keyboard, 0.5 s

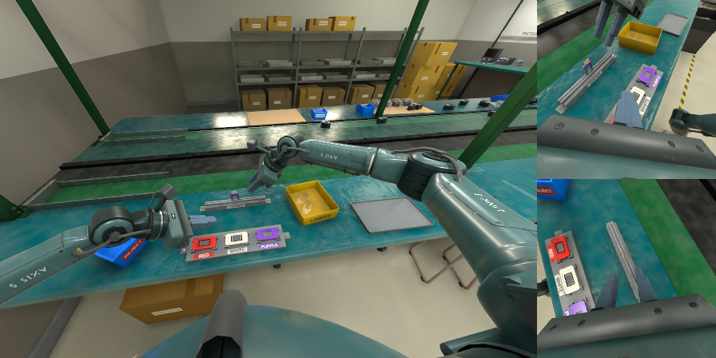R -58 415 463, -57 81 13, 5 -12 99, 30. L -161 409 305, 66 58 48, 51 13 -85, 0. Base. Head -10 40. Camera 533, 0 64 77, 100 0 0

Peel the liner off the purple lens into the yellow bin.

R> a58 f4 s2 i2 q11 L> a26 r16 s5 i8 q5 l18
